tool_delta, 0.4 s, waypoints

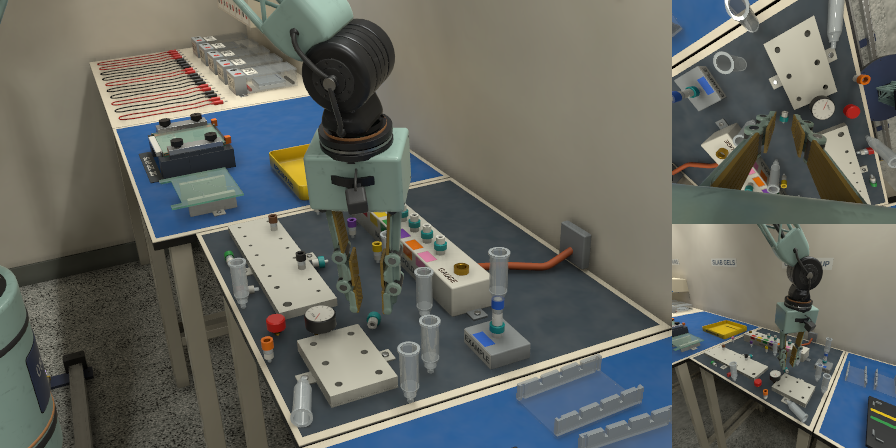R 12 540 887, 3 99 15, -98 0 22, 33. Base. Camera 600, -3 44 90, 100 7 0

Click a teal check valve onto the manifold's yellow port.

R506499501500486500500 B500500500
